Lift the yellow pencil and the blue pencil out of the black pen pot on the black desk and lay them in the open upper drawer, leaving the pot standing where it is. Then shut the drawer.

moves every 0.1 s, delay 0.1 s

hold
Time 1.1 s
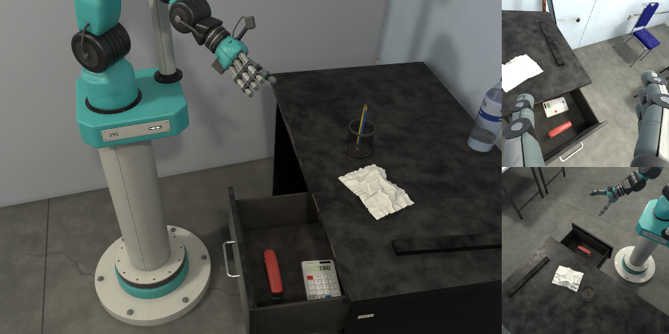C542 R508641477573548451468461414106t500436622i519562623m500562623r481562623

Ri500502499r500502499
Ri500509496r500509496
Ri500512494r500512494
Ri500520488r500520488
hold
Ri500513491r500513491
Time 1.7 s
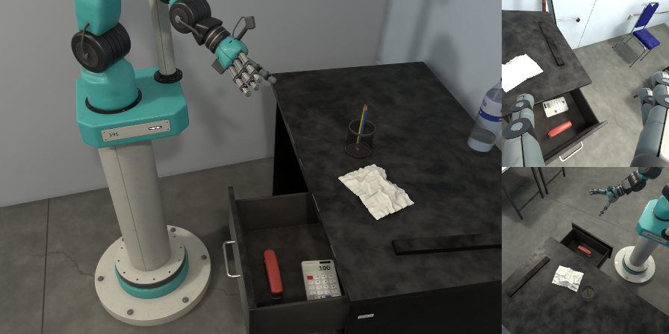C542 R508641477573548451468461414106t500436622i519574618m500562623r481574618

hold
hold
R501501501
R506505507501501500500t500504500m500496500
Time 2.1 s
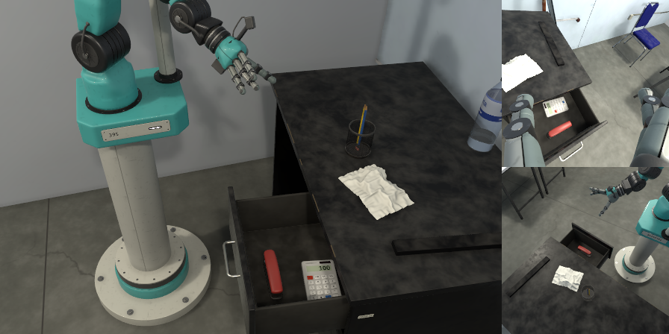C542 R508641477573548451468461414106t500436622i519584610m500562623r481584610

R512510515502503500500t500507500m500493500
R519517525504504500500t500510500m500490500
R525521531505505500500t500511500m500490500
R528524535505506500500t500510499m500489499
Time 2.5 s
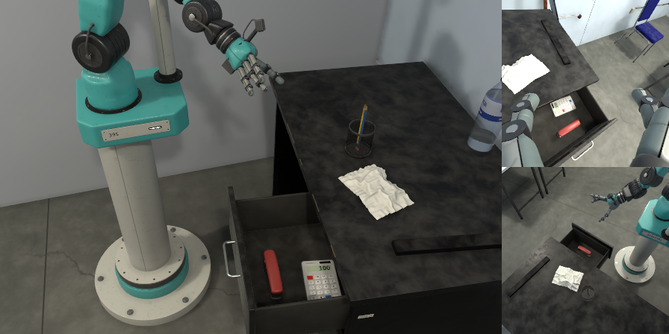C542 R514647485570551450464465413096t500444622i519585610m500554624r481585610

R529525538506507499500t500508499m500489499
R530526538506507499500t500506500m500489500
R530526537506507500500t500506500m500489500
R530526538506507500500t500506500m500489500
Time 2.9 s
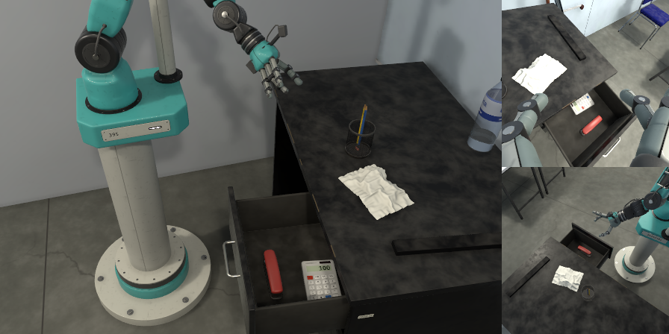C542 R527658501565555448455473415074t500452622i519585610m500541623r481585610

R530526538506507500500t500508500m500488500
R530526538506506500500t500509500m500488500
R529526537506506500500t500509500m500494500
R529526537506506499500t500509500m500495500
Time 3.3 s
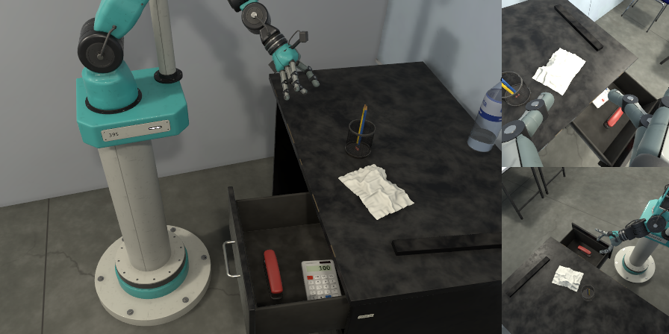C542 R540670518560560447446480418054t500460622i519585610m500529623r481585610

R530526537506507499500t500508500m500496500
R530526537506507500500t500507500
R530526536506506500500t500508500
R530525532506506500500t500505500
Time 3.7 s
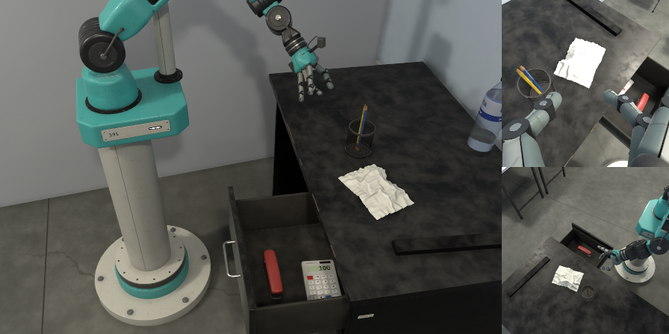C542 R553681534554564446438488423042t500468622i519585610m500524623r481585610

R529525529506506500500t500505500
R529525525506506499500t500503499m500496499
R528525522505506499500t500509498i500499500m500487497r500499500
R527524517505505500500t500501500i500502498m500499500r500502498
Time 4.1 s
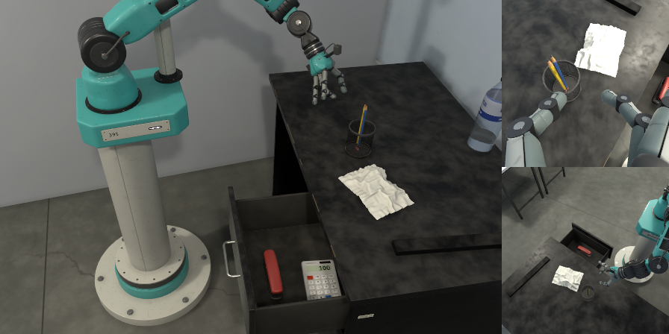C542 R566693546549569447430495429035t500473622i519585610m500522623r481585610

R526522514505505500500t500501500m500503501
R522518510504504499500i500502498r500502498
R516513507503503499500i500502498r500502498
R509506503i500503497m500502500r500503497
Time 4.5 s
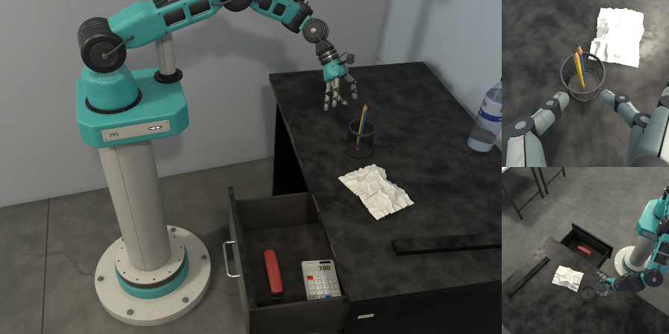C542 R576702552546572448425499434032t500475622i519583611m500522623r481583611

R503502501i500502498r500502498
hold
hold
R504503495t500502500i500504496m500498500r500504496
R508506490
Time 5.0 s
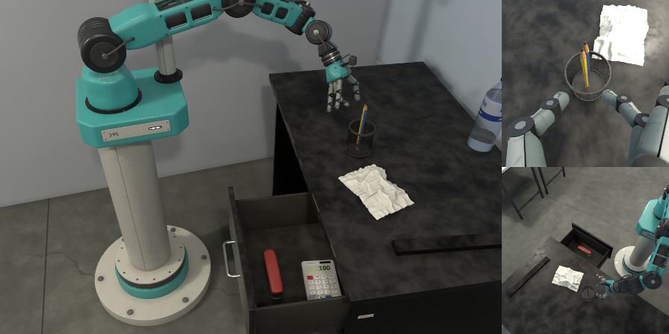C542 R578703552545572448425500434034t500475622i519582612m500523623r481582612

R511509486t500509498i500503497m500486496r500503497
R512509486t500501500i500504496m500499500r500504496
R510509488t500501500m500499500
R508507490t500512496i500503498m500484494r500503498
